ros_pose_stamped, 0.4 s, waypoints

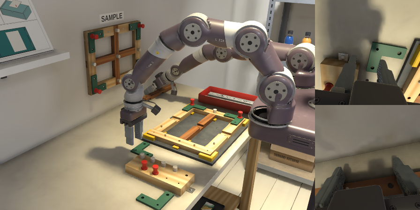R 787 -208 17, 74 -3 -67, -4 -100 1, 92. L 491 329 60, -1 0 -100, 0 -100 0, 41. Base. Camera -147 1135 647, 51 -76 -40, -83 -56 2
right_pose: {position: {x: 0.7875, y: -0.2083, z: 0.0165}, orientation: {x: 0.914, y: -0.015, z: 0.405, w: 0.011}}
right_gripper: {position: 0.0922}
left_pose: {position: {x: 0.4909, y: 0.3286, z: 0.0596}, orientation: {x: -1.000, y: 0.001, z: 0.004, w: 0.000}}
left_gripper: {position: 0.0407}
base: {forward: 0.0000, left: 0.0000, turn_left: 0.000}

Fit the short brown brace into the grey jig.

right_pose: {position: {x: 0.7657, y: -0.2079, z: 0.0150}, orientation: {x: 0.945, y: -0.015, z: 0.327, w: 0.011}}
